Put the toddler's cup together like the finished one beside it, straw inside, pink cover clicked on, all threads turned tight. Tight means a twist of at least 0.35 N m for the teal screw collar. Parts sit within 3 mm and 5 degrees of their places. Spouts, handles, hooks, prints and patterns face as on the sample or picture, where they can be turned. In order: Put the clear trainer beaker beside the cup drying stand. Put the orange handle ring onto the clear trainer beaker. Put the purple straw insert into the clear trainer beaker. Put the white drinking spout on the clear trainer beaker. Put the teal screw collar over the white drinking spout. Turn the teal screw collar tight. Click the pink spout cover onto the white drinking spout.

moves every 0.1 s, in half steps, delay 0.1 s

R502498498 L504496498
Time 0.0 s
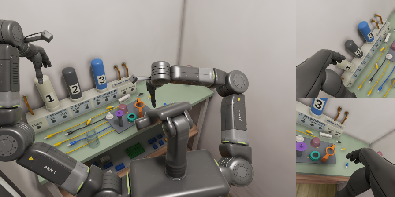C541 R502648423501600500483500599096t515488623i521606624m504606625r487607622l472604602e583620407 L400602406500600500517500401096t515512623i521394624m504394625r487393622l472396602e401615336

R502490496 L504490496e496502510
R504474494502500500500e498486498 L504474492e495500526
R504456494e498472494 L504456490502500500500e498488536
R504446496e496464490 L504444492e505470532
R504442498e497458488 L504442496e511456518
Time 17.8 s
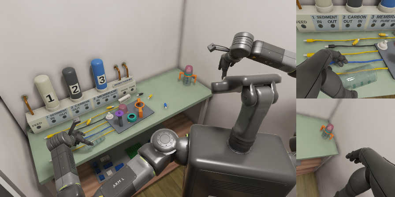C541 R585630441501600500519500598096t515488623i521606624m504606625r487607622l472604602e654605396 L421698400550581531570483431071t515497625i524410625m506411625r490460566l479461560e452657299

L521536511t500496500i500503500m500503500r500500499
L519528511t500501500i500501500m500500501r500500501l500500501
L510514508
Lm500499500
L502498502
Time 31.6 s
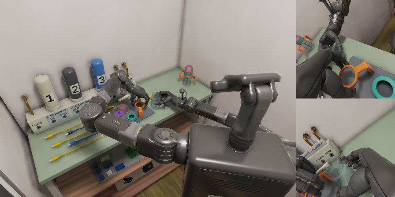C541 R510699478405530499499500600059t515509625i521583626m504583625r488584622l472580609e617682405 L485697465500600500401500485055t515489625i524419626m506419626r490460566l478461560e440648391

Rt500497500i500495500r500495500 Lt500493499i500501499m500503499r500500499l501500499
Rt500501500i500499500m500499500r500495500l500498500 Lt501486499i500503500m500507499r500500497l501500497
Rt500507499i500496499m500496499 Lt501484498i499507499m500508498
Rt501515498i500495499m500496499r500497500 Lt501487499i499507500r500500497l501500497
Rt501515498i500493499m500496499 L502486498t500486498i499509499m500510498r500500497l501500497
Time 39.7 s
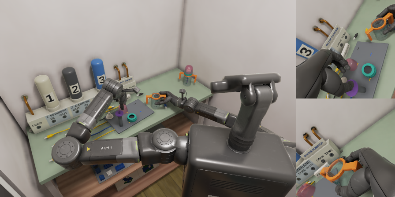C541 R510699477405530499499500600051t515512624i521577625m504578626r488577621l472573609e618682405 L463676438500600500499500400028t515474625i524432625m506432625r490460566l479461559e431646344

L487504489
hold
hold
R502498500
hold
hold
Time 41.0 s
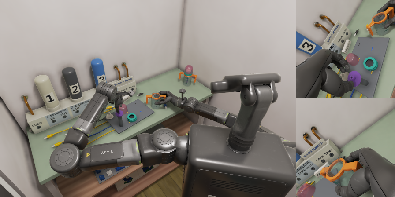C541 R510699477405530499499500600051t515512624i521577625m504578626r488577621l472573609e618682405 L459677435500600501498501400028t515475624i524432625m506432625r490460566l478461560e432647339

L502526498t500498500i500502500m500502500r500499500l501500500
L502520500t500495499i500502499m500502499r500500499
L502510500t501487497i499507499m500507498r500500498l500500498e502506502
Re496498500 L502502500t500501500i500499500m500500501r500501500l500500501
Lt500493498i499503499m500504499r500500499l500500499
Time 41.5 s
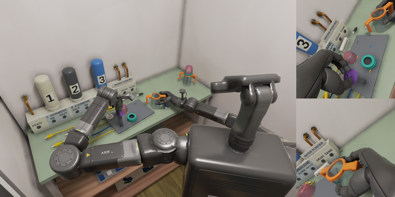C541 R510699477405530499499500600051t515512624i521577625m504578626r488577621l472573609e618682405 L459682435500600500498500400011t516464622i523438624m506438624r490460565l479461558e432647338

Lt499508502i501498501m500497501r500500501l500500501
hold
Lt499502502i501501501m500503501r500500501
Lt500497501i500504501m500503501
Lm500504500
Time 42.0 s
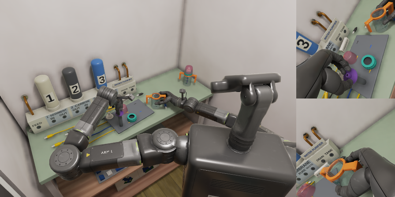C541 R510699477405530499499500600051t515512624i521577625m504578626r488576621l472573609e617682405 L459682435500600500498500400017t515469624i524437625m506438625r490460566l478461559e432647338

Lt500495500i500505500m500505500
Lt500495500i500507500m500505500
Lt500495500i500507500m500505500
Lt500500499i500507500
Lt500496498i499502498m500502499
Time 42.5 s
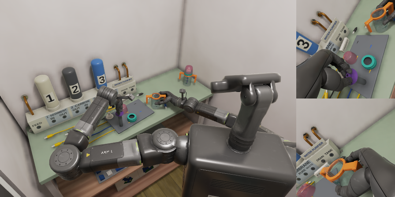C541 R510699477405530499499500600051t515512624i521577625m504578626r488576621l472573609e617682405 L459682435500600501498501400005t515464625i524444627m506443626r490460566l478461559e432647338

Lt501492497i499502498m500502498r500499498l501499498
Lr500500497
L502488500i499503499m500502499l501500497
L502468500m500503499r500500497l500500498e498508508
L502446500t501494499r500500497l500500498
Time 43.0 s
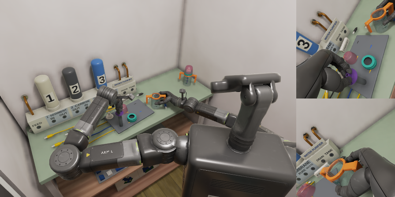C541 R510699477405530499499500600051t515512624i521577625m504578626r488576621l472573609e617682405 L459681435500600500498500400004t515463624i524444626m506443625r490460563l479460557e432647338

L502428500
L502420500498500502500r500499498l500499498
L502416500
L504420500
L504430500
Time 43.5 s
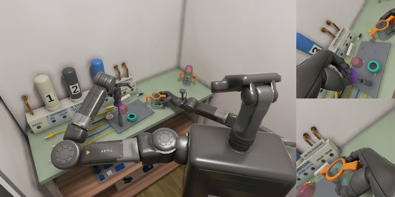C541 R510699477405530499499500600051t515512624i521577625m504578626r488576621l472573609e617681404 L459663435499600500499500400004t515463625i524444626m507443625r490459560l479459554e431646344

L506442502500502500500e498502536
L514450509500504500500
L531464525500508500500
L556484543500516500500
L577500563500522500500
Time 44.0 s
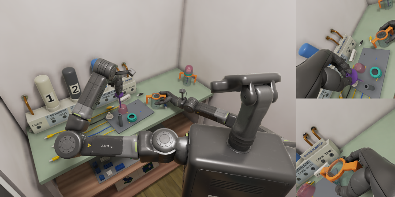C541 R510699477405530499499500600051t515512624i521577625m504578626r488576621l472573609e617681405 L463651438500600500494500400004t515463625i524444626m507443625r490459560l479459554e431645355

L589508574500526500500
L596510578500528500500
L598510578500528500500
L596510576500528500500
L596510576500528500500
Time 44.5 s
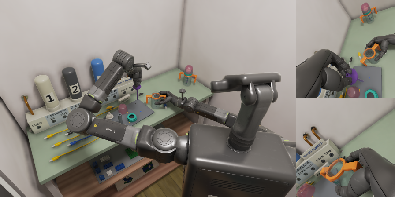C541 R510699478405530499499500600051t515512624i521577625m504578626r488576621l472573609e617681404 L485653458500600499471499404004t515463625i524444626m507443625r490459560l479459554e435641378

L589508572502526500500
Rt499524496i500488498m500492497r499497500 L581508564502524500500
L568508553502520500500
L554510542502516500500
L537508526502510500500
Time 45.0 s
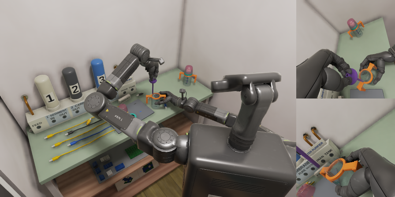C541 R510699478405530499499500600051t515512624i521577625m504577625r487576622l472573609e617681404 L506656475499600499452499413004t515463625i524444626m507443625r490459560l479459554e446640400

Rt500526496i500487498m501491498r501496499
Rt500527495
hold
L502496498
Rt499526496 L502500498
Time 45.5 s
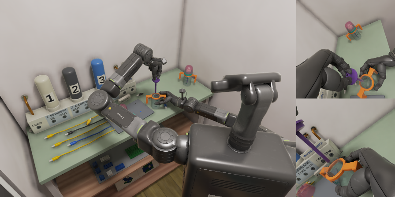C541 R510699478405530499499500600050t515512624i522577625m505577625r488576621l472573609e617681404 L509657477499600500449500414004t515463625i524444626m507443625r490459560l479459554e449641404

L504518498500500498500
L502538496
L502556496e487510485
L500562496
L502562496500500500500
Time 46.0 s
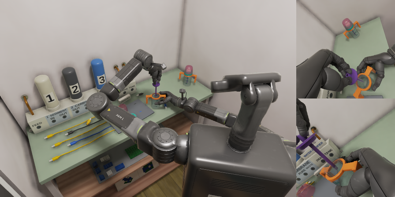C541 R510699478405530499499500600051t515511624i522577625m505577625r488576621l472573609e617682405 L509666477500600500449500414004t515463625i524444626m507443625r490459560l479459554e448643402

Rt500525496i499489498m500492498r500497500 L502558496
L502548496
L502536498
L502516498
L502504498
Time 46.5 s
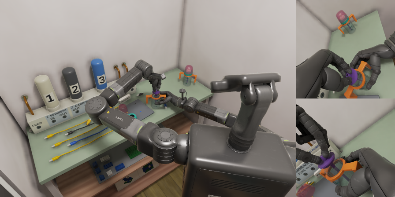C541 R510699478405530499499500600051t515512624i521577625m505577625r488576622l472573609e617682405 L509679477500600499449500414004t515463625i524444626m507443625r490459560l479459554e446646399

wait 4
L500496496
hold
hold
hold
L504502498
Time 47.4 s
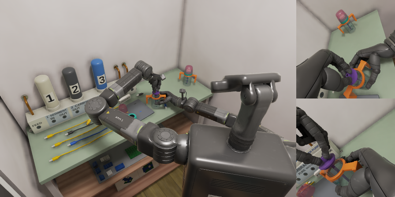C541 R510699478405530499499500600051t515512624i521577625m505577625r488576622l472573609e617682405 L509680477500600500449500414004t515463625i524444626m507444625r490459560l479459554e445647399

L504508498
L504512498
L502512496
hold
hold
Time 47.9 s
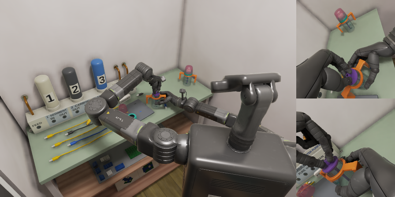C541 R510699478405530499499500600051t515512624i521577625m505577625r488576622l472573609e618682405 L509682476500600500449500414004t515463625i524444626m507444625r490459560l479459554e445647399

hold
L502496498t500496499i500502500m500501500
Lt500499500i500501500m500501500
L502494498t500501500i500499500m500499500
L502492498t500502500i500498500m500498500
L500478498t500502500i500497500m500497500
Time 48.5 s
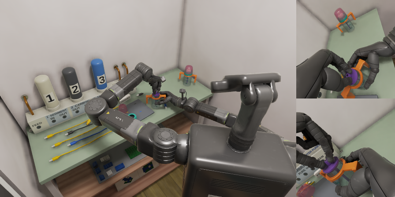C541 R510699478405530499499500600051t515512624i521577625m505577625r488576622l472573609e617682405 L509682477500600500449500414006t515464625i524444626m507443626r490459560l479459554e445647399

L496464496500498502500t500503500i500497500m500497500
L482462491500490502500t500508499i499491499m500491499r500500502l500500502
L461474484500482500500t500512499i499487499m500487499r500501504l500501504
L431488473500470500500t500516500i500484500m500484500r500501505
L406500466500460500500t500514500i500487500m500488501l501501503
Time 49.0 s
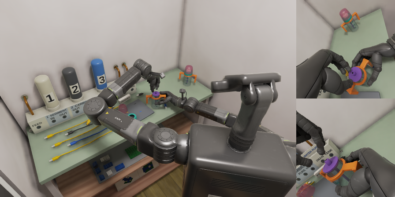C541 R510699478405530499499500600051t515512624i521577625m505577625r488576622l472573609e617682405 L505676475500600500454500411023t515472624i524434625m507434625r490459562l478460556e444646397

L394506461500454500500l500500501
Rt501525496i500488498m499493499r500496499 L390508459500452500500t500504500m500497500r500500501l500500501
L388508459500452502500
L388508459500450502500r500500501
L388508459500450502500
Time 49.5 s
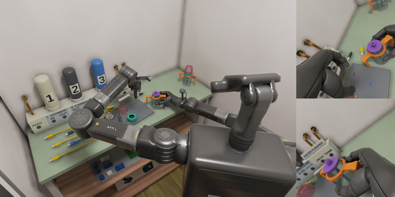C541 R510699478405530499499500600051t515512624i521577625m504578625r488576621l472573609e618682405 L479678466500600500492500400049t515485624i524421625m507421625r490460565l478460559e435644377

L388508459500452500500
L390506461500452500500
Rt501524496i499489498 L394508463500454502500e494496446
L412510468500460502500e496502458
L431516475500470500500
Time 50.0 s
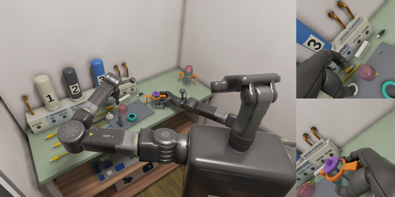C541 R510699478405530499499500600051t515512624i521577625m504578625r488576621l472573609e618682405 L450681456500600500534500406049t515486624i524421625m507421625r490460566l478460559e431642359

L457534484500480500500
L482554491
L496560496
L502554498
Rt501525496i500488498m501492498 L502530498
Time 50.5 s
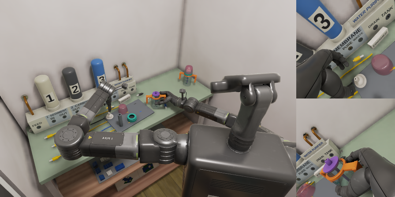C541 R510699478405530499499500600051t515512624i521577625m504578625r488576621l472573609e618682405 L439691453500600500548500412049t515486625i524421625m507421625r490460566l478460559e431642354

hold
Ll500501501
hold
hold
L502512500500498500500t500498500i500501500m500501500
L502528500t501494500i500503500m500503500r500500499l501499498
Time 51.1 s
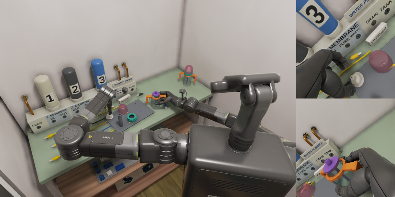C541 R510699477405530499499500600051t515512624i521577625m504578625r488576621l472573609e618682405 L439696453500600500548500412049t515485624i524421625m507421625r490460566l478461560e431642354

L502540498t500498500i500502500m500502500r499500500l501500500
L502538500t500497500i500502500m500502500
L502534500t500494499i500503499m500503499r500499498l500500498
L502526498t500499500i500501500m500501500r500500501l500499500
L502514498t500501500r500500501l500500501
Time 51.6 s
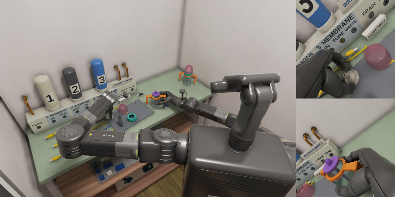C541 R510699478405530499499500600051t515512624i521577625m504577625r488576621l472573609e618682405 L439705453500600500549500413039t515479624i524425625m507425625r490460565l479461558e431642356

hold
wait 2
Lt500494500i500506500m500505500
Lt500489500i500511500m500511500
Lt500488500i500512500m500512500
Lt500497500i500502500m500501500r500500499l500500499
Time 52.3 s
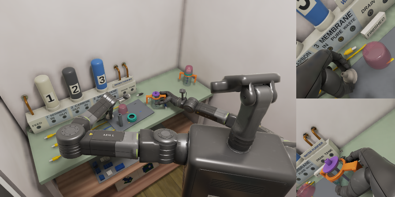C541 R510699478405530499499500600051t515512624i521577625m504577625r488576621l472573609e618682405 L439707453500600500549500413032t515476624i524430626m507429625r490460566l479461560e431642356

Lt501494498i499502499m500501499r500500498l500500498
Lt501489497i499503499m499503498r500500497l501500497
L502486498i499505498r500500497
L502466498t501490497i499507498m500506498r500500497l501499497
L502444500m500506498r500500497
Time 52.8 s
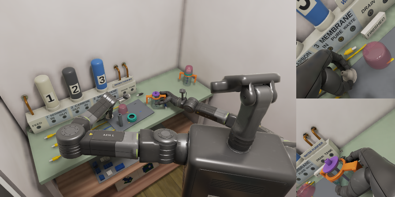C541 R510699478405530499499500600051t515512624i521577625m504577625r488576621l472573609e618682405 L439706453500600500549500413025t515472624i524433626m506432625r490460564l479461557e431641356

L504426500t501490498r500500497l501499498
L516428503500506500500r500500497l500500498e500506502
L537442510500516500500e501510512
L563458521500526500500r500499497l500500498
L587466530500536500500
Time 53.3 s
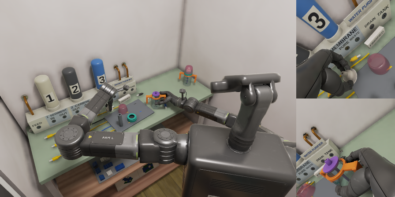C541 R510699477405530499499500600051t515512624i521577625m504577625r488576621l472573609e618682405 L442691454500600500545500411024t515472624i523433625m506433625r490460560l479460554e431642355

L604470535500544500500
L610470537500548500500r500499499l500499499
L610470537500546500500
L608468535500546500500
L610468535500546500500t500489497r500499499l500499499
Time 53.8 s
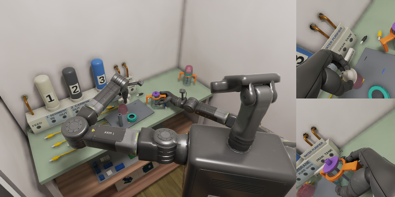C541 R510699478405530499499500600051t515512624i521577625m504577625r488576621l472573609e618682405 L467684463500600500509500400024t515472624i523433625m506433625r490459557l478459552e433644369

L608468535500546500500
L608470535500546500500e530498579
L604470535500544500500r499499499
L596472532502540500500
L583480526500536498500
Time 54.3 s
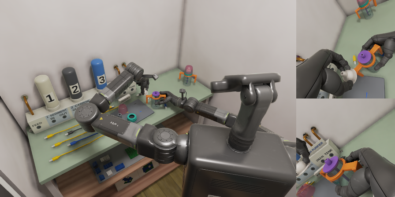C541 R510699478405530499499500600051t515512624i521577625m504577625r488576621l472573609e617682405 L495676472499600500469499405024t514472624i523433625m506433625r490458556l478458551e440645389

L563490519500528498500
L543508512500518500500
L522516505502508500500
L510510500
hold
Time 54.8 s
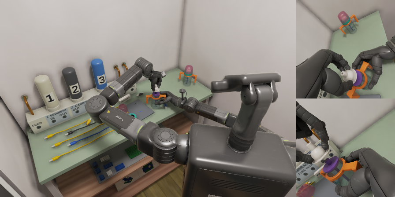C541 R510699478405530499499500600051t516512624i521577625m504577625r488576621l472573609e617682405 L509676477499600500449499414024t514472624i523433625m506433625r490457556l478458551e446646400

L502498498500500500500
hold
hold
L502504496500500498500
L502512494
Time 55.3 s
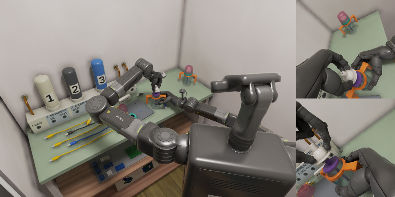C541 R510699478405530499499500600051t516512624i521577625m504577625r488576621l472573609e617682405 L509677477500600500449500414024t514472624i523433625m506433625r490457556l478458551e446646400

L500518494
L500518496
L502516498
L502514498
L502508498500500500500
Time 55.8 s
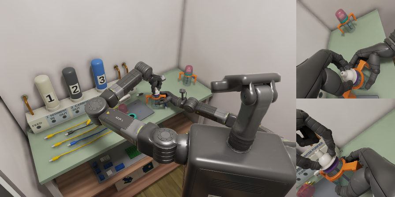C541 R510699478405530499499500600051t516512624i521577625m504577625r488576621l472573609e617682405 L509681477501600500449500414024t514472624i523433625m506433625r490457556l478458551e445647399

hold
hold
L502498498t501495499i500503500m500503500
L502496498t501500500i500501500m500501500
Lt500501500i500499500m500499500
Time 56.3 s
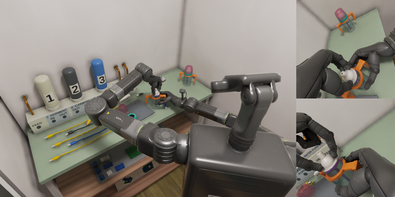C541 R510699478405530499499500600051t515512624i521577625m504577625r488576621l472573609e617682405 L509683477501600500449500414024t514472624i524434625m506433625r490457556l478458551e445647399

L502492498t500501500i500498500m500498500
L502478498t500502500i500497500m500497500
L500460498t500502500i500497500m500497500
L498448494500498500500t500509500i500492500m500492500r500500503l501502502
L491444488500496500500t500514500i500487500m500487500r500501504l500501503
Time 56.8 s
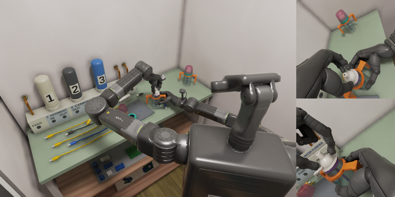C541 R510699478405530499499500600051t516512624i521577625m504577625r488576621l472573609e617682405 L509679477501600500449500414030t514475624i524430625m506430625r490457556l478458551e446647399

L471456473500488500500t500518500i500483500m500483500r500502507l501502506
L450476456500478500500t500515500i500485500m500486500l500500504
L429490439500470500500m500491500r500500504l500500502
L417494430500466502500r500500502l500500502
L411496426500464502500t501502500r500500502
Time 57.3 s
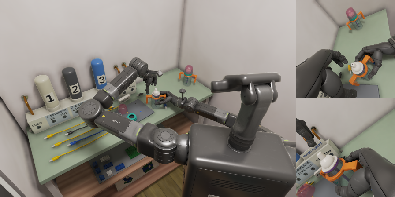C541 R510699478405530499499500600051t516512624i521577625m504577625r488576621l472573609e617682405 L499671469501600500462500408071t514496625i524410626m506410625r490459563l478460557e440644390

L413498426498462502500
L421498432498466500500r500500502l501500501
L431500441498470500500
L448514454500478500500
L467532470500486502500l500501501e494502450
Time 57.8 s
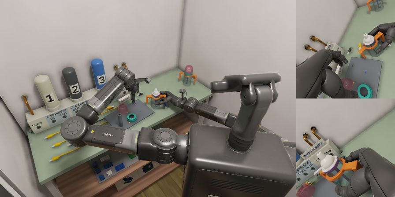C541 R510699478405530499499500600051t515512624i521577625m504577625r488576621l472573609e618682405 L478671452501600500492500400074t515498624i524409625m506409625r490459566l479460559e432643365

L485560485e496508466
L496584496500498500500e499502478
L500594498
L502586498
Ri498487498m500493499r501496500 L504570498
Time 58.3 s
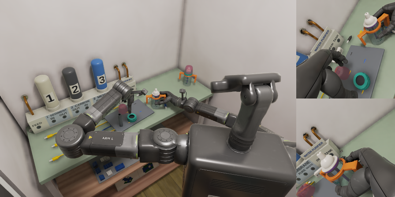C541 R510699478405530499499500600051t515512624i521577625m504577625r488576621l472573609e617682405 L473688448500600500498500400074t515498624i524409625m506409625r490459566l478461560e431643356

L504554498
L502528498
L502508498
hold
hold
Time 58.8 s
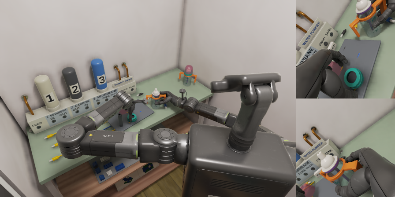C541 R510699478405530499499500600051t515512624i520577625m504578625r488576622l472573609e617682405 L473700448500600500498500400074t515498624i524409625m506409625r490459566l478461560e431642356

hold
L502498500
L502498502
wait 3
Rt500525496i500488498 L502512498
L502528498t500495500i500502500m500503500r500500499l501500499
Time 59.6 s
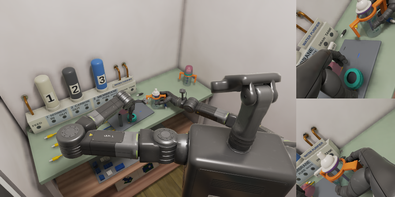C541 R510699477405530499499500600051t515512624i520577625m504578625r488576622l472573609e617682405 L473700448500600500498500400074t515498624i524409625m506409625r490459566l478461560e431643357

L500536498t500498500m500502500r500501500l501500500
L500530500t500498500i500501500
L502516500t500494500i500504500m500504500r500500499l500499499
Lt500499500i500501500m500501500r500499500l500499500
L502498498t500494500i500503500m500503500r500500499l500500499
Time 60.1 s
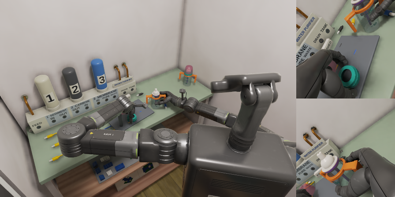C541 R510699477405530499499500600051t515512624i521577625m504578625r488576622l472573609e617682405 L473707448500600500498500400065t515492625i524412625m506413625r490460566l479461559e431643358

Lt499502500i500499500m500499500r500500501l500500501
Li500499500
Li500499500
Lt500498500i500503500m500503500
Lt500491500i500509500m500509500
Lt500499500i500501500m500501500
Lt500494500i500502500m500503500r500500499l501500499
Lt501488499i499505500m500505499r500500497l501500497
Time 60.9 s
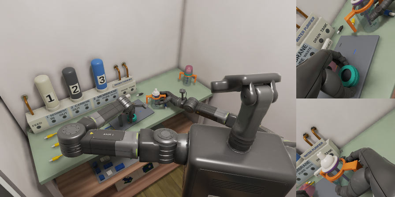C541 R510699477405530499499500600051t515512624i521577625m504578625r488576622l472573609e617682405 L473707448500600500498500400056t515488625i524418626m506418625r490460566l478461560e431643358

Lt501481497i499510499m500510498
Lr500500497
Lt501483497i500510499m500511498r500500497l501500498
L502494498l501500498
L502476498r500500497l500500498
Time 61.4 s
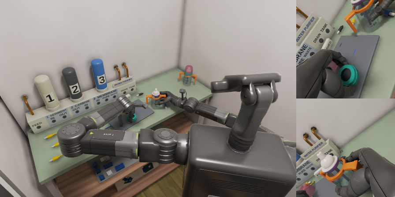C541 R510699477405530499499500600051t515512624i521577625m504578625r488576622l472573609e617682405 L473707448500600500498500400051t515485624i524419625m506419625r490460563l479461556e431643358

L502454500i499509499r500500497l500500498
L502428500
L504410500r500499497l500499498
L506406502500498502500
L512414507498496502500
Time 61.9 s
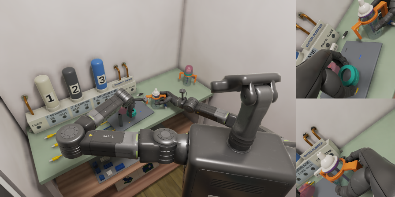C541 R510699477405530499499500600051t515512624i521577625m504578625r488576622l472573609e617682405 L473694448500600500498500400051t515485624i524419625m506419625r490460559l479460553e431642356

L533432525498488500500m500509498r500499498l500499499
L554446544500478500500
L573454557500470500500
L583454564500466500500r499498499l500499499
L589452568500464500500e557498644
